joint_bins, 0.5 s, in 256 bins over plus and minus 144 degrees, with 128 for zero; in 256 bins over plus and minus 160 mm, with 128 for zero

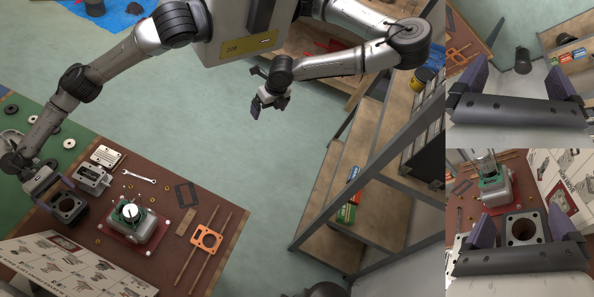R joints 151 135 -142 49 -47 85 -114, 199 -693 124, 81 50 -31, 53 -85 0, 86. L joints 107 7 -116 138 -96 61 -52, 250 13 319, 0 0 -100, 0 100 0, 94. Torso joints 518. Base. Camera 774 -526 1164, -44 33 -84, 44 89 12

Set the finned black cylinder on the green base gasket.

134 128 127 119 124 131 124 234 128 128 128 128 128 128 128 255 128 128 128 128
